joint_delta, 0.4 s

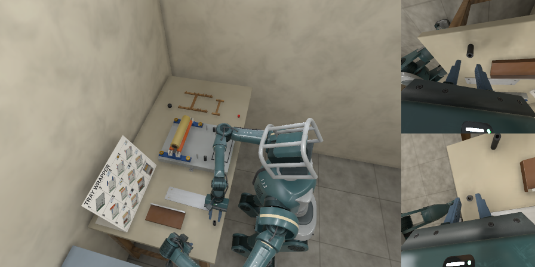R joints 93 -1 -91 101 -93 62 14, 317 185 82, -1 44 -90, 100 -1 -1, 34. L joints 91 71 -91 95 -64 90 -89, 419 332 79, -16 -40 -90, 92 -38 1, 34. Torso joints 287. Base. Camera 210 626 1334, 20 -59 -78, -96 -26 -5

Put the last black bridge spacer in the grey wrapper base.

R498499499502491494505500 L500500500500500500501500 B500500500
